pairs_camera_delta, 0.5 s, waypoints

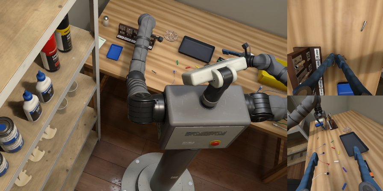R 424 -201 1720, -78 -13 62, 51 -70 50, 124. L -3 -264 1866, -8 52 85, -50 72 -49, 7. Camera 1495, 11 -50 -86

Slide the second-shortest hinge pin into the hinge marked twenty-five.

L: position x=+3 y=-9 z=-20 rotation rx=+3.3 ry=+16.1 rz=+26.4 grip=+1
